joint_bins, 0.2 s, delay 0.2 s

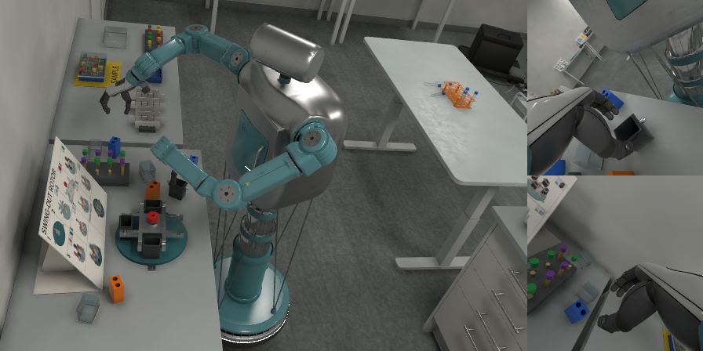R joints 41 80 -44 118 48 -69 63, 449 -424 203, 0 0 -100, 93 -36 0, 50, tips 15 14 125, 21 79 126, 4 79 125. L joints 54 -5 -69 73 80 -84 -70, 314 -124 93, 0 -1 -100, 74 67 0, 56, tips 15 -12 124, 21 -82 125, 4 -82 126. Torso joints 405. Base. Camera 894 1137 1329, -46 -61 -64, -87 47 18

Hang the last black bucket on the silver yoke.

128 128 128 128 128 128 128 132 128 128 128 128 128 128 128 128 128 131 128 116 120 137 139 121 83 128 122 128 128 134 128 128 134 128 128 128 128 128
